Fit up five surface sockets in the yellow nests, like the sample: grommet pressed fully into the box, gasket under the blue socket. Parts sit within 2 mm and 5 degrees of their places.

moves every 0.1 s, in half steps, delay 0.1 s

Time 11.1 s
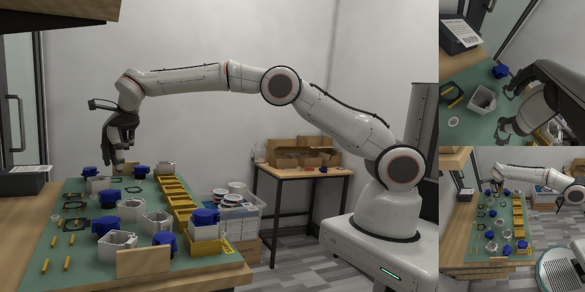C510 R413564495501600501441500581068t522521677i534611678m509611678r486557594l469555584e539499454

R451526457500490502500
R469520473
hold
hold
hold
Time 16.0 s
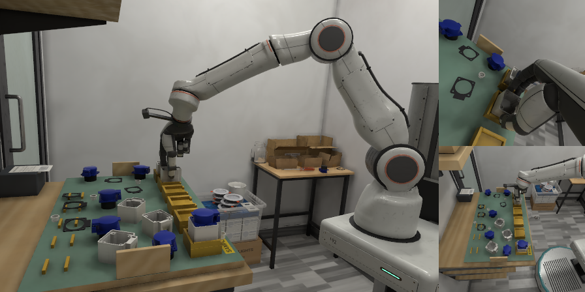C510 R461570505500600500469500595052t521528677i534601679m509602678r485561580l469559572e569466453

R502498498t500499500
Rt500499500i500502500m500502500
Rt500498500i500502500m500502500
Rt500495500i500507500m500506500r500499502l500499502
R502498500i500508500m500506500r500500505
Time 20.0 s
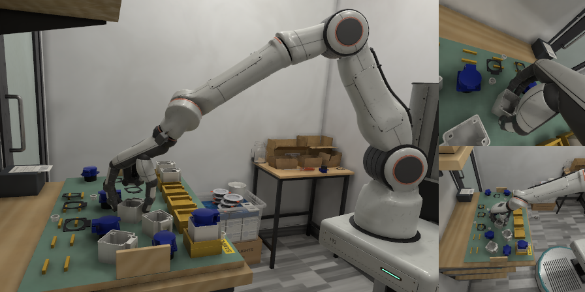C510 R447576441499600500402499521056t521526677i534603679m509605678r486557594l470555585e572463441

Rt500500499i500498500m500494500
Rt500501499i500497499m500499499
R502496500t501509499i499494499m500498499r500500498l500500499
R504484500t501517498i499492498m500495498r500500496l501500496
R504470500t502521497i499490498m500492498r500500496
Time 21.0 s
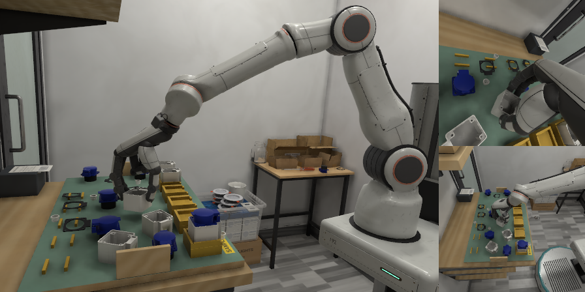C510 R453566444505600495410507542052t521527677i534600678m509601678r486557585l470557577e577460440

R583482541502576488500
R587492541508576496500r500501497l500501497
R589496539512572502500
R577506534514562506500r500502498l500501498
R559514524514546508500
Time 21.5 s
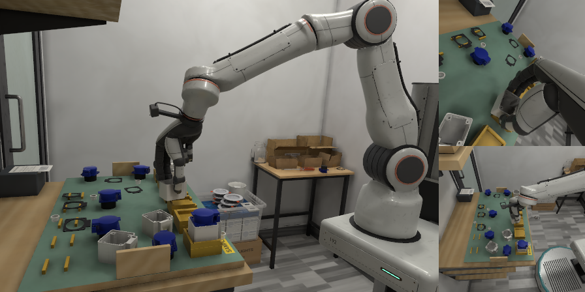C510 R475564455501600496456504590052t521527677i534600678m509601678r486559581l469559573e587456439

R532514513510526504500r499502498l500501499
R512506504
hold
hold
hold
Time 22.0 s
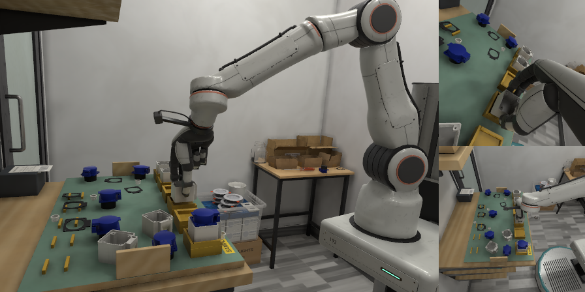C510 R478566457499600500466499594052t521527677i534600678m509601678r486560579l469560572e587456438

hold
R502500502
hold
R504500500
hold
hold
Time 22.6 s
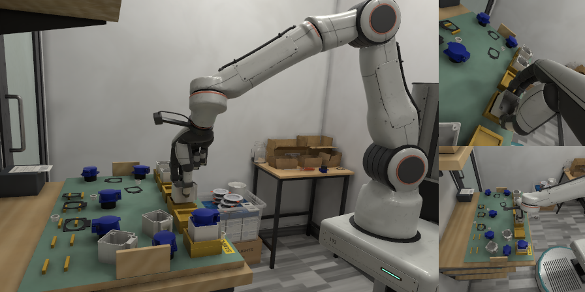C510 R479566457499600500466499594052t521527677i534600678m509601678r486560579l469560572e587456438

hold
R498502504500502500500
R496508506500504500500
R498516506
R502520502500502500500t501515497i499492498m500494498r500501500
R502516500t500505499i500497499m500498499
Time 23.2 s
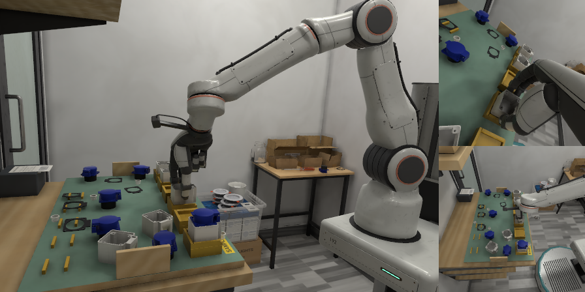C510 R478569458499600500468500595052t521527677i534600678m509601678r486560579l469560572e584457438

R502508500t500499500i500501500m500501500r500499500
Rt500499500i500501500m500501500r500499500
Rt500499500i500502500m500502500
Rt500498500i500502500m500502500
Rt500495500i500507500m500507500r500500502l500499502
Rt500494500i500509500m500508500r500499502
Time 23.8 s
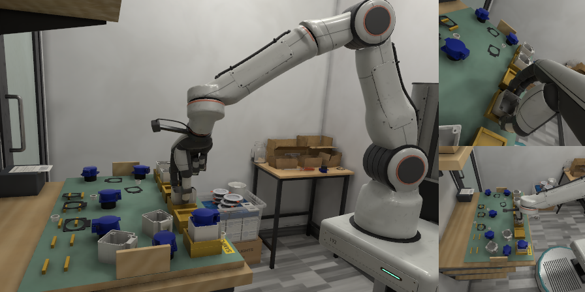C510 R478571458499600500468499595060t521523677i534605678m509605678r486560580l468559573e584457438

Rt500498500r500498508l501497507
Rt500501500i499502500m500502500r500499506l501499504
Rr500499504l501498507
Rr500500503l501499506
Rr500500503
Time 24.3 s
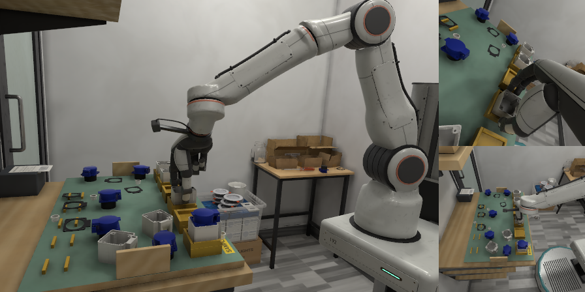C510 R478571458499600500468499595068t521522677i533611678m509611678r486558588l469556582e584457438

Rr500500503
Rr500500503l501500501
Rr500500503
hold
hold
Rr500499501
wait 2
R500472500
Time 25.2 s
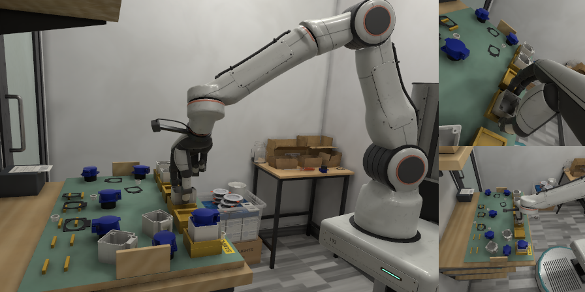C510 R478571458499600500468499595068t521522677i533611678m509611678r486557594l470556584e584457438

R498450492500502500500t500503500i500497500m500497500
R481452455500508500500t500509500i500491500m500491500
R463476413500518500500t500512500i500488500m500488500
R451492385500528498500t500511500i500487500m500488500
R446502380500534498500t500510500i500487500m500488500
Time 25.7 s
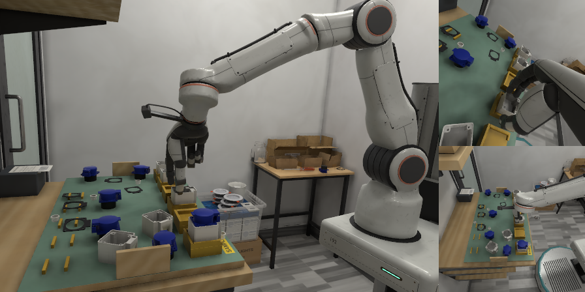C510 R473562446499600500478499597047t521532677i533600678m509600678r486557594l470556584e577461432

R448508382500536500500t500510500i500487500m500487500
R450508383498536500500t500511500i500493500m500493500
R455506393498530500500t500509500i500495500m500494500
R459508407498524500500t500504500
R463510415498522500500t500501499i500497499m500498499
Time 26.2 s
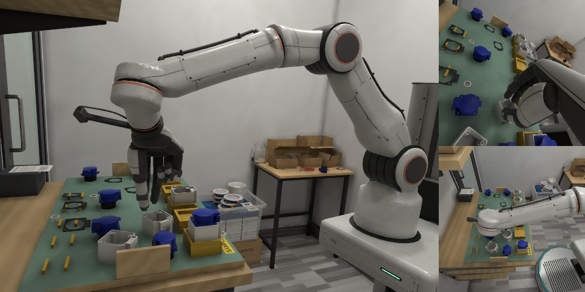C510 R460563418499600501507499600019t521546677i533586679m509587678r486557594l470556584e558477420

R470522427498516500500t500502500i500499500
R478528447498510500500
R489518474t500501500i500501500
R496506492m500500501
hold
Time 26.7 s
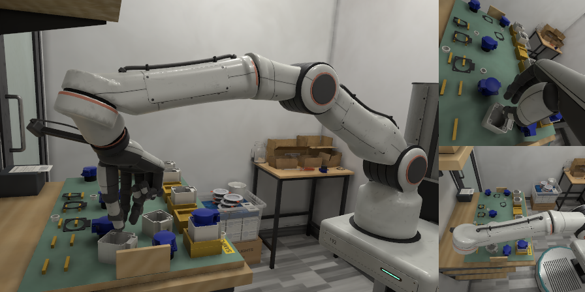C510 R454568402500600501520499598014t521549677i533584678m509585677r486557594l470556584e546496410

hold
R502512500
R502528500
R502536502
R502534502t500502500i500497500m500496500
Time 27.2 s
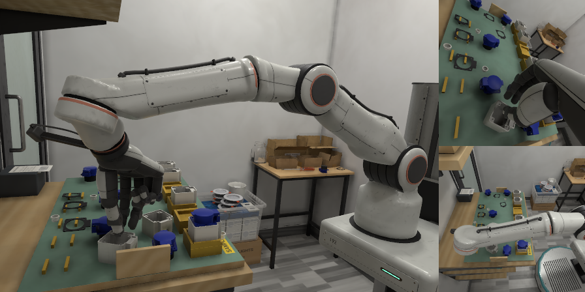C510 R453571401499600501520500598015t521548676i533584678m509585678r486557594l470556584e546496410

R502520502t500504500i500495500m500494500
R502508500t500504500i500495500m500494499
Rt500504500i500495500m500494499
Rt500504500i500495500m500495500
Rt500504500i500494500m500496500
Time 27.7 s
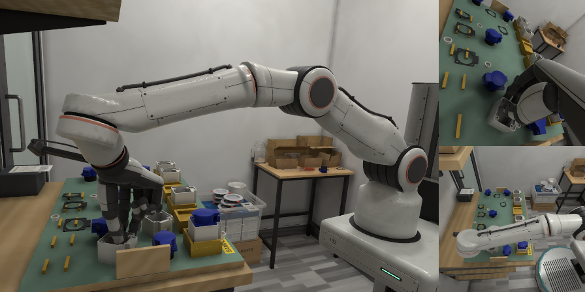C510 R453576401499600500520500598003t522553677i534578678m509577678r486557594l470556584e546497410

Rt500503499i500498499m500499499
R502496502t501509497i499496498m500497498r500501497l500500498
R502476502t502516494i498494497m499494496r500500496l501500496
R504454506t502516494i498493497m499493496r500500496
R519436521498490502500t501516494i498492497m499491496r500500496l501501496
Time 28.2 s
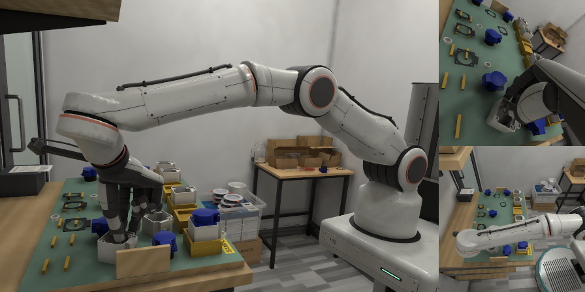C510 R453573402499600500519500598000t522555676i533576678m509576677r486557591l470556581e546495410

R533434539500478500500r500500496l501501496
R546448555500474500500r500500496
R552478560500474500500m500492496r499501496l500501497
R558494566500472500500r499501496l500501497
R564496576502470500500
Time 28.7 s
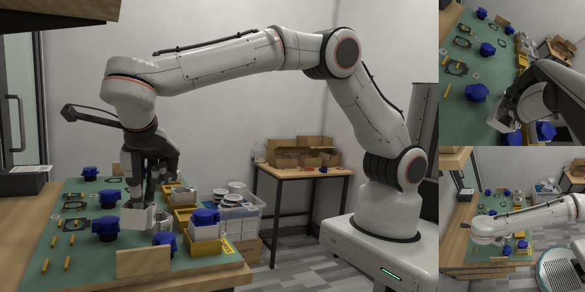C510 R463562414499600499499501600000t521555676i533576678m509575677r486557584l470557576e565471421

R569496584502468500500r500501497l500501497
R575500588502468500500
R573504586502470500500
R556518566502478498500r499502499l500501499
R537528545502488498500
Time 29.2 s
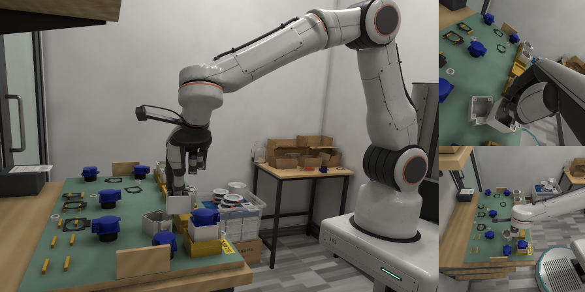C510 R480562434498600500472500596000t521555676i533576678m509575677r486558581l469559573e585457432

R519522521
R506506508502500500500r500502499
hold
hold
R500504500504498500500
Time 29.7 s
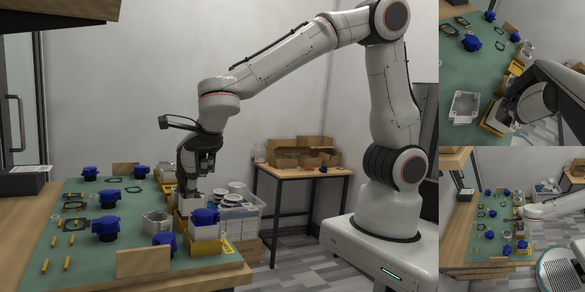C510 R484566440499600500466499594000t521555676i533576678m509575677r486561579l469560572e590456434

R500510500506494500500
R500518500
R500520500502498502500t501512496i499494498m499494497
R502516502t500504499i500498499m500498499
Rt500499500i500501500m500501500
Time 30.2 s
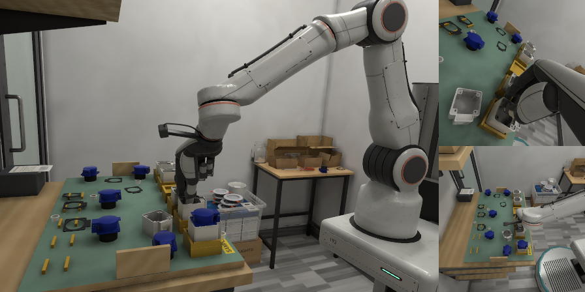C510 R484570440499600503464496593000t521555676i534576678m509575677r486561579l469560572e588456433

R502500502t500499500m500501500
Rt500499500i500502500m500502500
Rt500498500i500502500m500502500
Rt500496500i500504500m500504500
Rm500504500
